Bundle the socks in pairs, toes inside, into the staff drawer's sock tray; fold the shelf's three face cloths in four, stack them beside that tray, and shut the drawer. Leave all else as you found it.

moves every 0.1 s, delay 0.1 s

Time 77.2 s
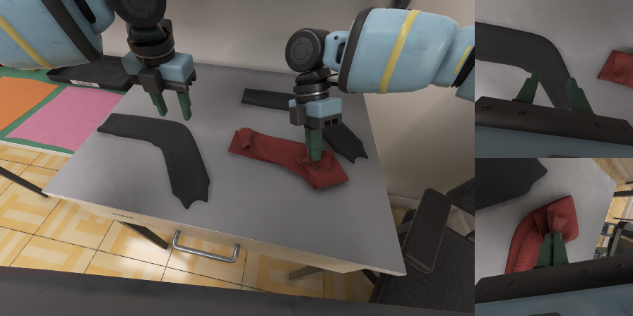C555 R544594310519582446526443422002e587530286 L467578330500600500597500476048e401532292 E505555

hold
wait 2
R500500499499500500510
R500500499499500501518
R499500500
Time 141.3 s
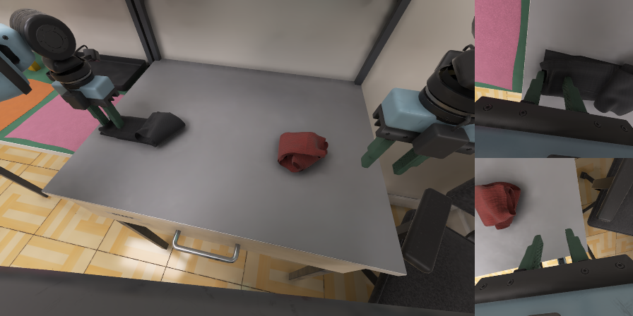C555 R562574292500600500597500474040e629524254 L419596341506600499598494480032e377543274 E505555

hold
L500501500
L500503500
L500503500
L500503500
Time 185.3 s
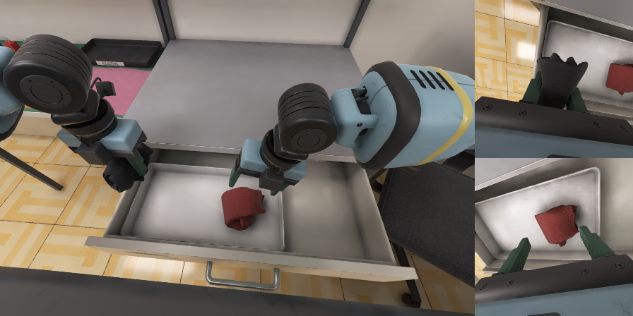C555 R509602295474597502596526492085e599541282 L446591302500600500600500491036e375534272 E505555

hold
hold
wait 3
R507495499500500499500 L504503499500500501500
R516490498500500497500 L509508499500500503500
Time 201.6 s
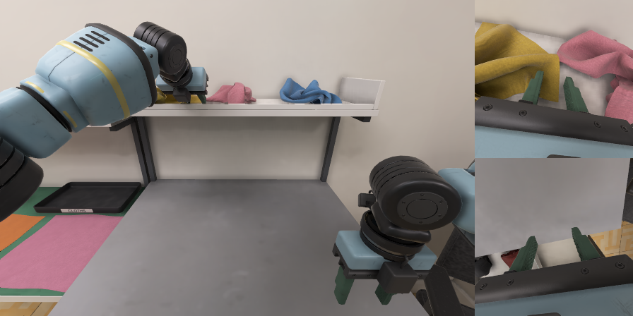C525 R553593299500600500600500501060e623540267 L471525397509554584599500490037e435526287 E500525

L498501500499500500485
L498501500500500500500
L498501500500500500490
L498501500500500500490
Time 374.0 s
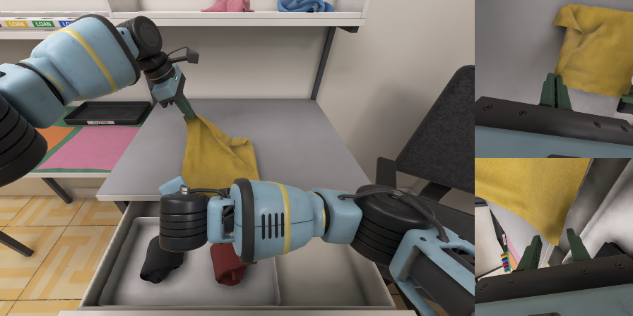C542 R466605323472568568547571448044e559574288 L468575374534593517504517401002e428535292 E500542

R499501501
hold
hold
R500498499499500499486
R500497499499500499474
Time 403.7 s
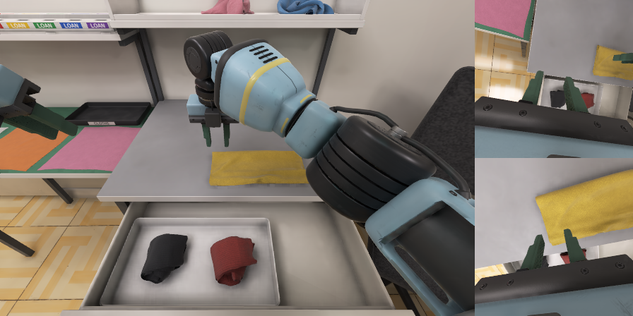C542 R487583349500600507600500500035e538544289 L419556325522587545597478495037e363533242 E500542

R500503500
R500504501
R501504501500500500494
R501504500
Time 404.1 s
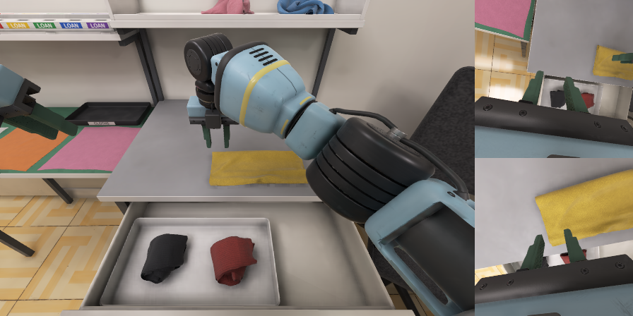C542 R487584349500600507600500500035e538545289 L419556325522587545597478495037e363533242 E500542

R502502500500500500489
R503501500
R503501500500500500494
R502502500
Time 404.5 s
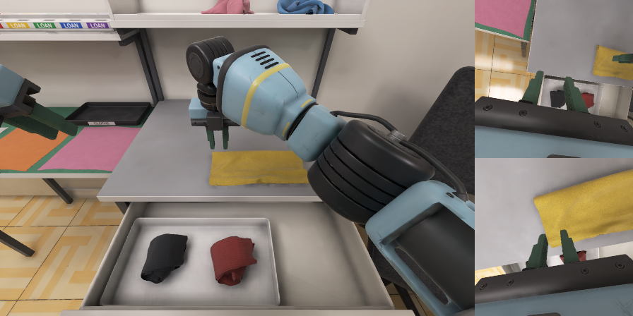C542 R488586349500600507600500500023e539546289 L419556325522587545597478495037e363533242 E500542

R502502500500500500494
R502503500
R503503500500500500497
R503503501
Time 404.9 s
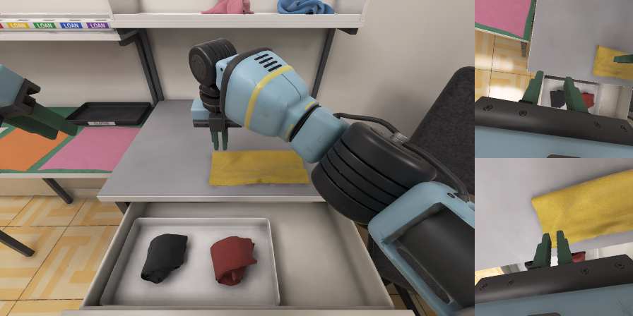C542 R489586349500600507600500500011e541547290 L419556325522587545597478495037e363533242 E500542

R503503501500500500493
R502502500
R502501500
R501502500
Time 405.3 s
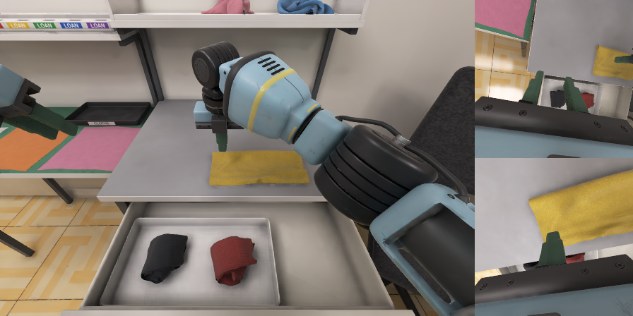C542 R490588350500600507600500500000e542548290 L419556325522587545597478495037e363533242 E500542

R500503500
R500503500
R500502500
hold
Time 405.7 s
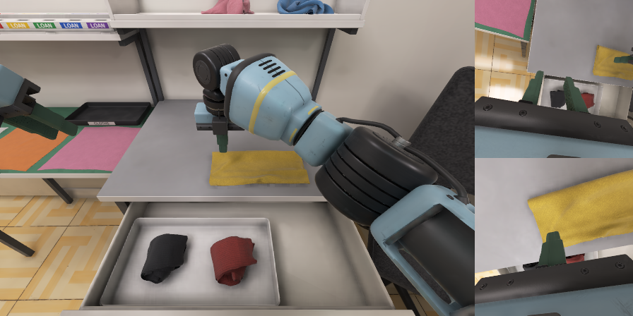C542 R490589350500600507600500501000e542549290 L419556325522587545597478495037e363533242 E500542

hold
hold
R500500498 B501500500
R500500496 B503500500
R500501494 B506500500
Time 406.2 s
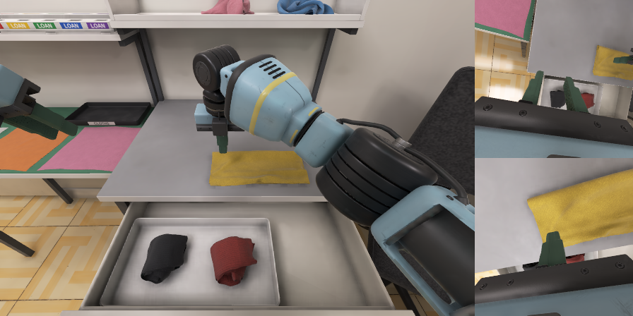C542 R490589349500600507600500501000e543549291 L419556325522587545597478495037e363533242 E500542

R500501492 B509500500
R500501490 B511500500
R500500488 B512500500
R500500486 B514500500
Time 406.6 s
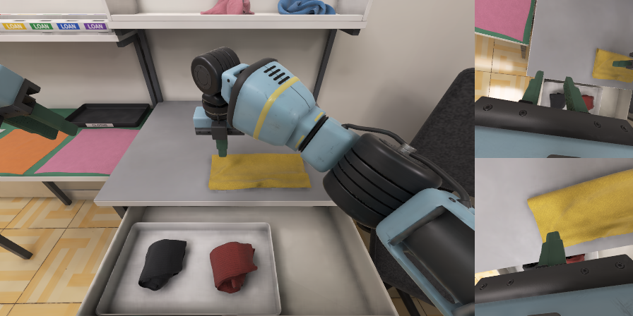C542 R490589345500600507600500501000e546552291 L419556325522587545597478495037e363533241 E500542

R500500485 B515500500
R500501486 B515500500
R500501485 B515500500
R500500484 B515500500
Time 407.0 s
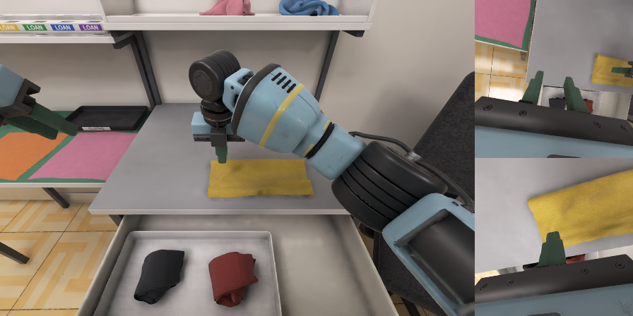C542 R490589339500600507600500500000e551555291 L419556325522587545597478495037e363533241 E500542

R500500485 B514500500
R500500487 B513500500
R500500488 B512500500
R500499490 B510500500
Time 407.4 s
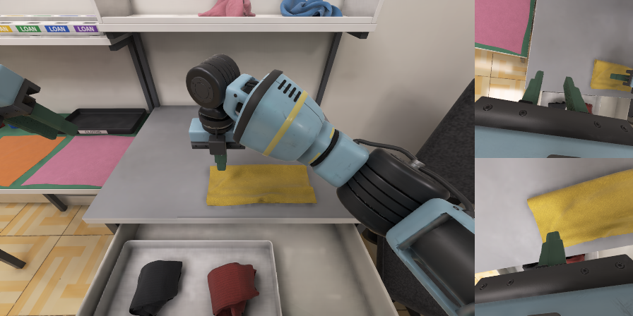C542 R490589333500600507600500500000e554559291 L419556325522587545597478495037e363533241 E500542

R500500493 B508500500
R499500495 B505500499
R499500496 B503500500
hold
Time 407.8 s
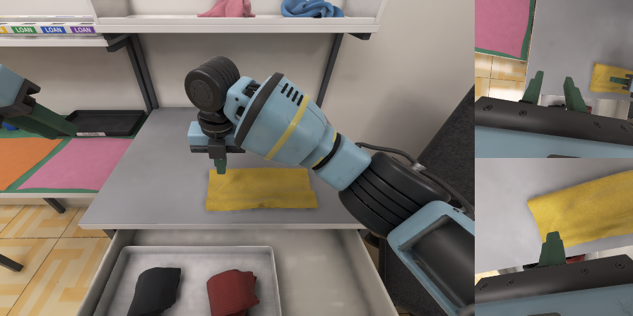C542 R490589330500600507600500500000e555560291 L419556325522587545597478495037e363533242 E500542

hold
hold
R495503500499500499510e495493501
R490507501498500498529e489489501
R486512501496500497500e483488499
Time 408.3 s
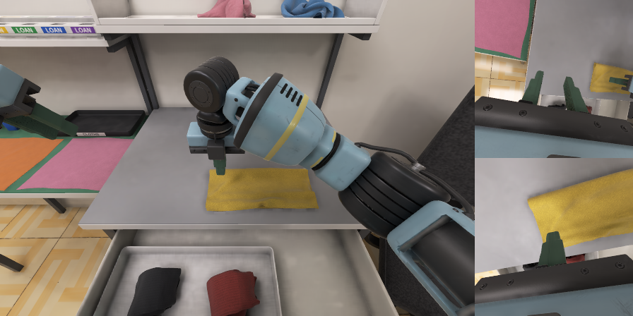C542 R489590330500600506600500501000e554559292 L419556325522587545597478495037e363533242 E500542

R486516501495500496522e479489498
R488519501497500497500e483497497
R492520501498500498500
R496518501
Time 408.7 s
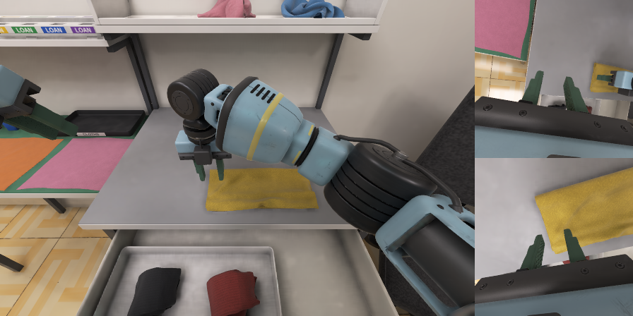C542 R484596330505600501600495501035e547555291 L419556325522587545597478495037e363533242 E500542

R498515501
R499508500
hold
R500500500
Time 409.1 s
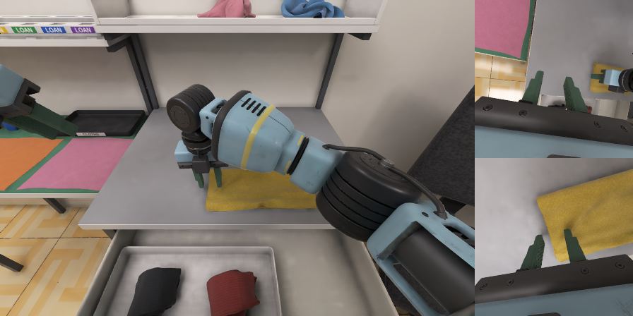C542 R483602330506600500600494501035e545558290 L419556325522587545597478495037e363533242 E500542

hold
R500501500
R500503500
R500504500
R500505500
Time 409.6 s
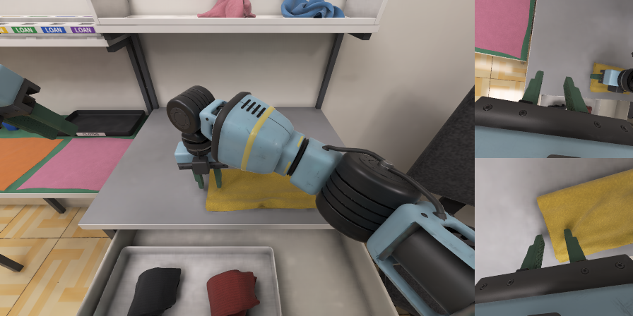C542 R483603330506600500600494501035e545558290 L419556325522587545597478495037e363533242 E500542

R500505500
R500506500
R500505501
R500505501
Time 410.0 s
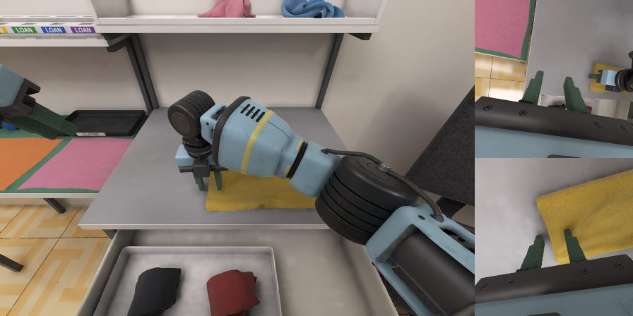C542 R483605330506600500600494501035e545560290 L419556325522587545597478495037e363533242 E500542

R500500500
hold
hold
hold
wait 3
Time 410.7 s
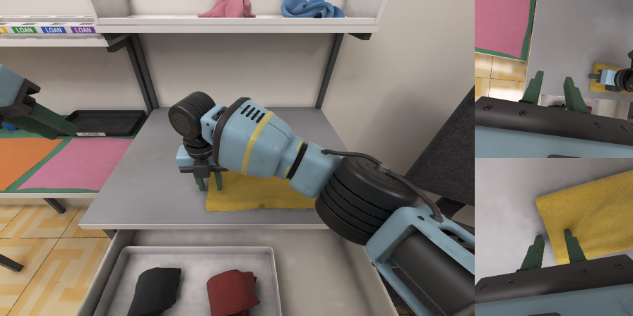C542 R483605330506600500600494501035e545560290 L419556325522587545597478495037e363533242 E500542

R500501500
R500502500
R500503500
R500504500500500500494
R501504500
R503504500500501499492
R505503500
R506503500500500499490
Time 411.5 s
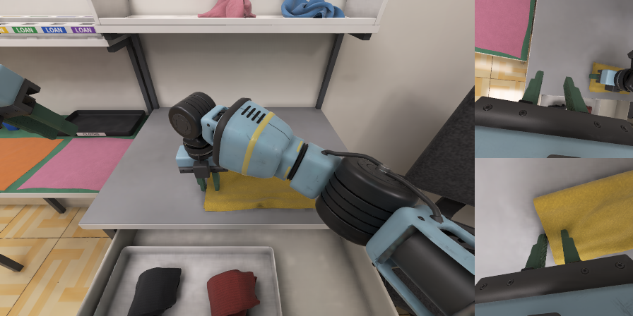C542 R482606330505600500600495500025e545560290 L419556325522587545597478495037e363533242 E500542

R505504500500500499490
R503504500500500499497
R503504500500500499496
R504504500500500500494
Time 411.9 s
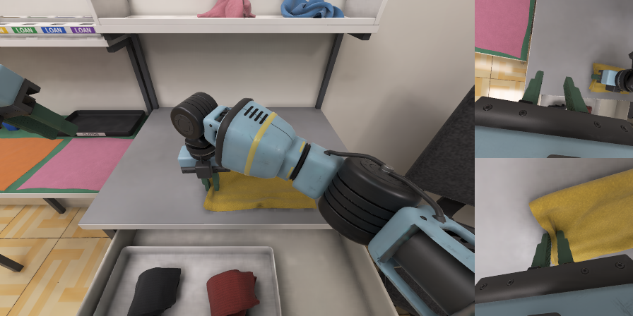C542 R484606330506600501600494500012e546561290 L419556325522587545597478495037e363533242 E500542

R504504500
R503504500499500500495
R503503500499500500495
R504504500
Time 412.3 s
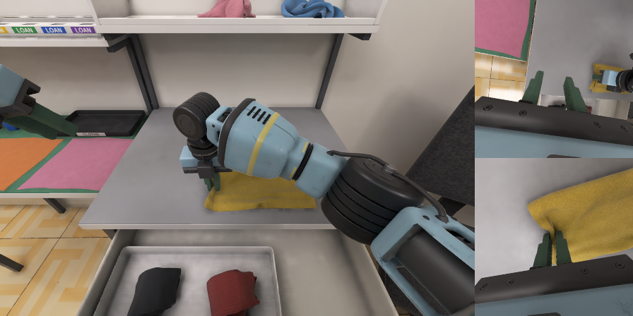C542 R485606330506600500600494500009e547561290 L419556325522587545597478495037e363533242 E500542

hold
hold
hold
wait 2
R503499501
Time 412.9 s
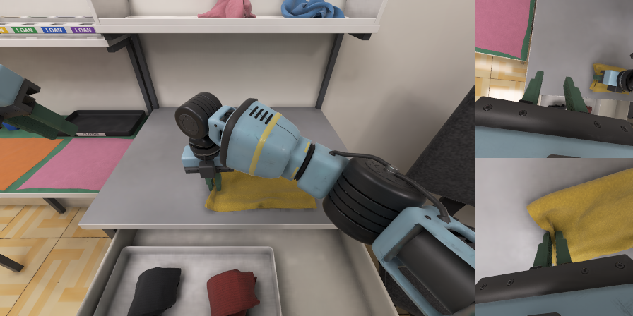C542 R485606330506600500600494500009e548561291 L419556325522587545597478495037e363533242 E500542

R504494501
R505487500
R506482499
R508480500500499500500e510487503
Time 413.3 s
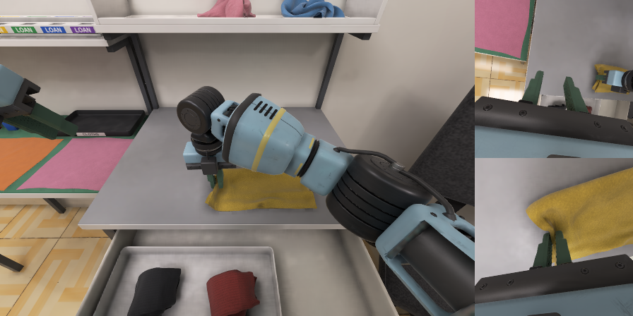C542 R487602330506600500600494500009e549560291 L419556325522587545597478495037e363533242 E500542

R510480501500499501500e513481505
R512480501500500503500e520483504
R513481500500500504500e523485503
R515483500500500505500e525491502
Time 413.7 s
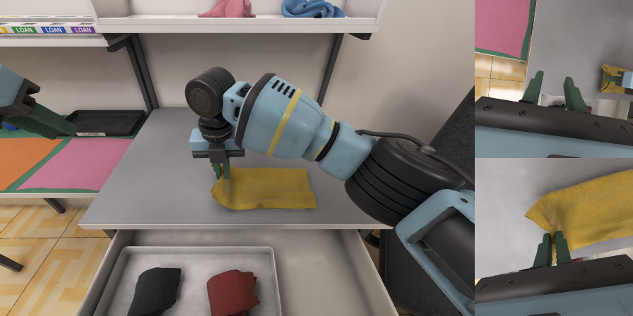C542 R492593330503600501600497501009e555554293 L419556325522587545597478495037e363533242 E500542

R517484500499500506500e526495501
R519486500499500506500
R520488500500500506500
R520491499500500507500
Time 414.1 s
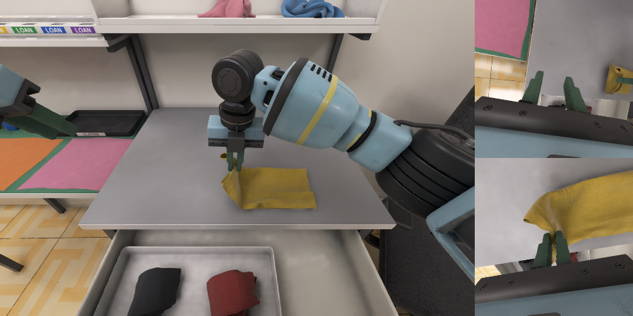C542 R499587331495600500600505501009e566551293 L419556325522587545597478495037e363533242 E500542

R520493500500500509500
R521495500500500509500
R521496500499500510500
R521496500499500510500
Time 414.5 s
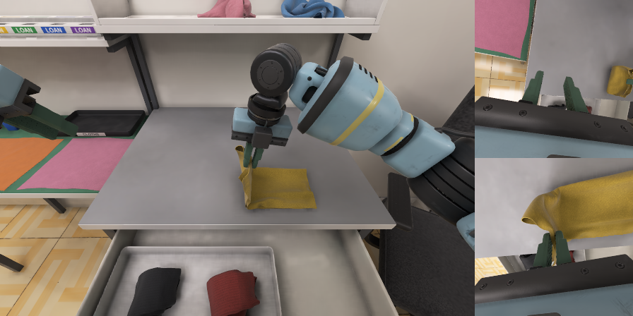C542 R508584330482598500598518501009e579554292 L419556325522587545597478495037e363533242 E500542

R522497500500500510500
R522499500500500510500
R521501500500500510500
R520504500500500510500
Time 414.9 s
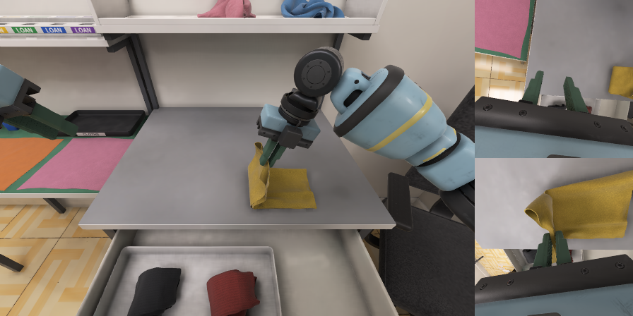C542 R518583331467594500594533501009e592558288 L419556325522587545597478495037e363533242 E500542

R521507500500500510500
R520509500500500510500
R520510501500500510500
R519511501500500510500
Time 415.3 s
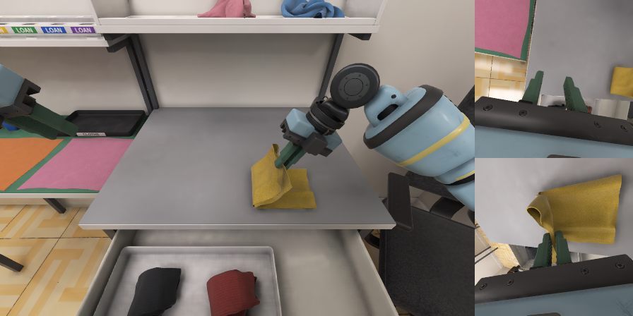C542 R526586331453588500588547501009e603565282 L419556325522587545597478495037e363533242 E500542

R518512500500500509500
R517513499500500508500
R516514500500500508500
R514514500500500508500
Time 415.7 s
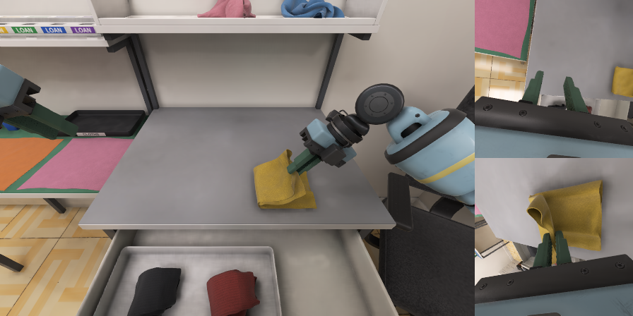C542 R534591331442581500581558501009e611571275 L419556325522587545597478495037e363533242 E500542

R513514500500500507500
R510512500500500505500
R507509500500500504500
R503504500
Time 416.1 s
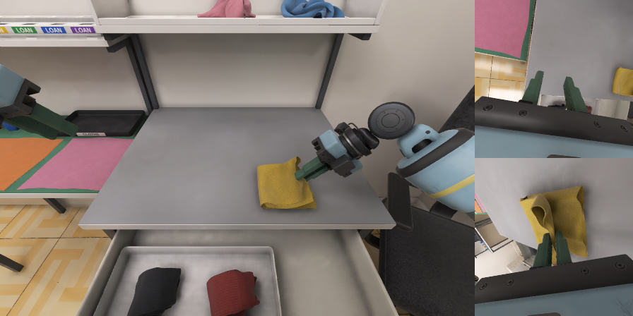C542 R539597331434576500576566501009e615576269 L419556325522587545597478495037e363533242 E500542

hold
hold
hold
R503503500
R506506501
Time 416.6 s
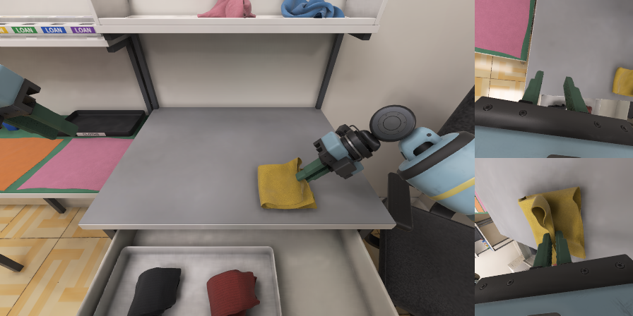C542 R539597331434575500575566501009e616577268 L419556325522587545597478495037e363533242 E500542

R507507501
R506505501500500501511
R504503501
hold
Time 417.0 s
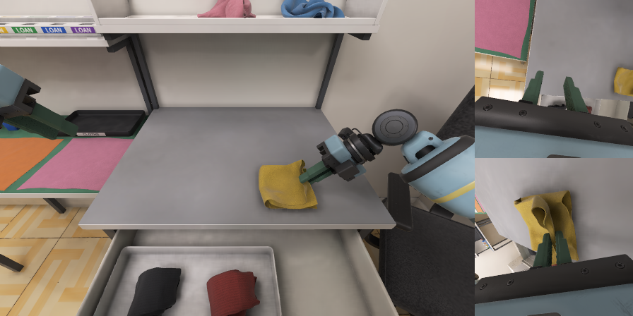C542 R542600331433574500574567501016e617578267 L419556325522587545597478495037e363533242 E500542

hold
hold
hold
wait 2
R506498500
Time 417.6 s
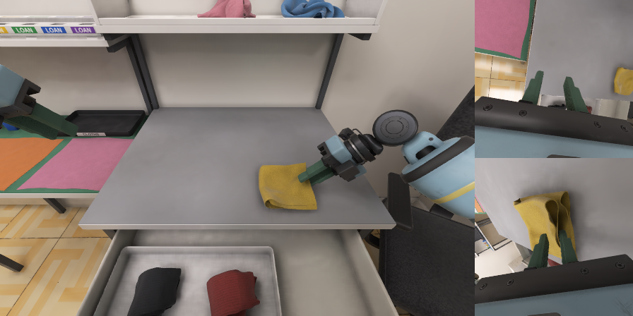C542 R542600331433574500574567501020e617578267 L419556325522587545597478495037e363533242 E500542

R513496500499500500503
R518493499
R519491499500500499503
R514488500500500495500
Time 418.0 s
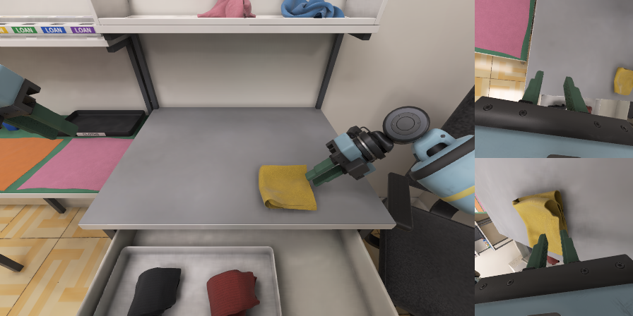C542 R548598331433574499574567500026e619577265 L419556325522587545597478495037e363533242 E500542

R507485500500500490506
R501481500500500486500
R499478500500500484506
R497479500500500484500
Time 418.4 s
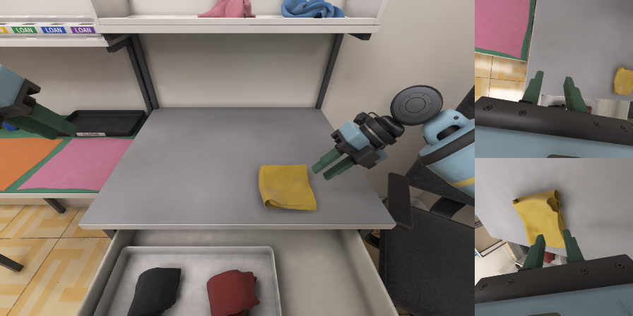C542 R551591331446584500584554500037e619571268 L419556325522587545597478495037e363533242 E500542

R497483499500500484504
R495490499500500483500
R494496500500500483500
R490500500499500484500e483482516
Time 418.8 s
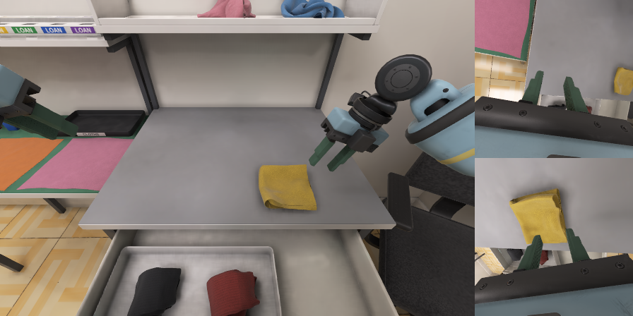C542 R549585331468595500595532500042e614563275 L419556325522587545597478495037e363533242 E500542

R488501500499500484503e484476515
R487501500500500485500e482476515
R486502500500500486500e481479513
R488502500500500489500e484483510
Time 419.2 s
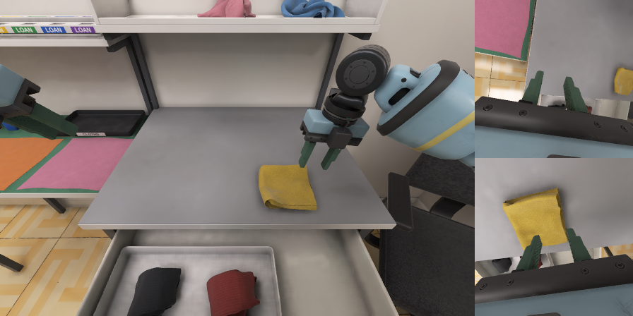C542 R544585331490600499600510500045e606554282 L419556325522587545597478495037e363533242 E500542

R491501500500500492500e486488508
R495501500500500496500e491494505
hold
hold
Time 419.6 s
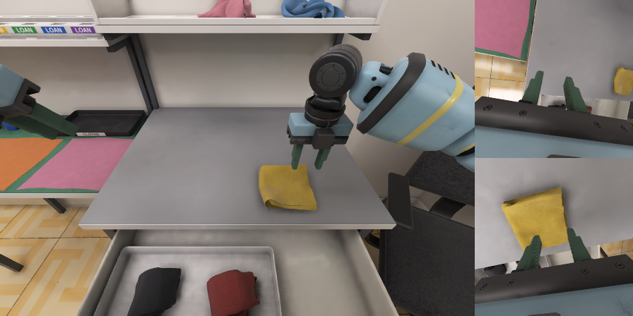C542 R541586331501600499600499500045e600549285 L419556325522587545597478495037e363533242 E500542

R499506500
R497512500
R496518500
R495521500
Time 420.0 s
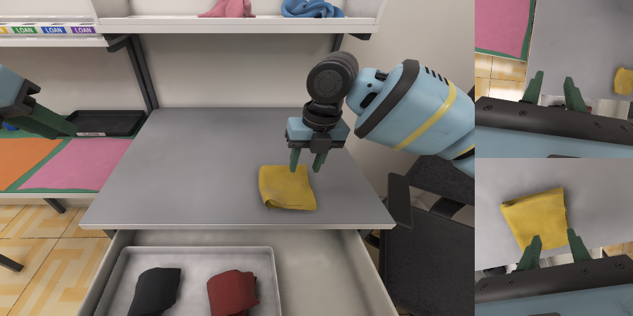C542 R540589331500600500600500500045e600550285 L419556325522587545597478495037e363533242 E500542

R495524500
R495523500
R496519500501500501500
R497514500
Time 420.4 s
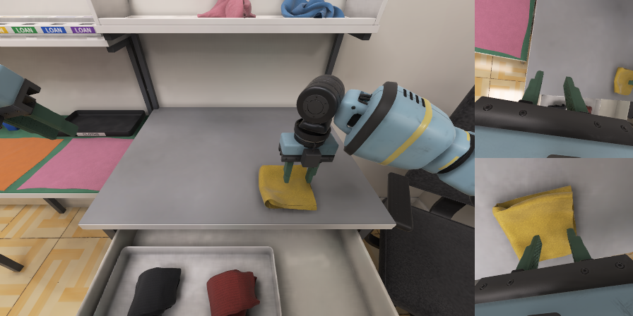C542 R538599331500600500600500501045e599555285 L419556325522587545597478495037e363533242 E500542

R499508500
hold
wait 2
R501502500
R501505500
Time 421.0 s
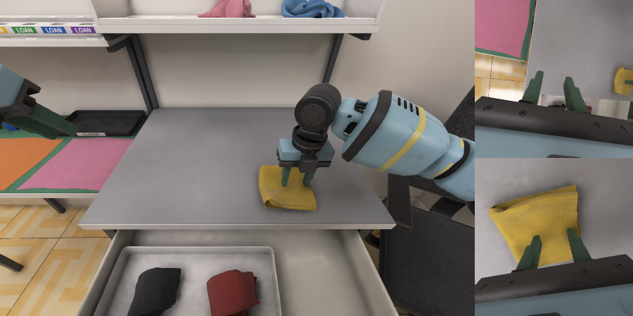C542 R537602331499600500600501500045e599557285 L419556325522587545597478495037e363533242 E500542

R501506500
R500506500499500499500
R500506500
R500506500
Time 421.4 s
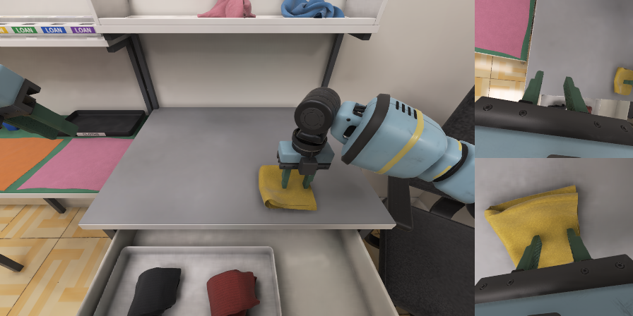C542 R537604331500600500600500500045e599558285 L419556325522587545597478495037e363533242 E500542

R501505501
hold
R500500500
hold
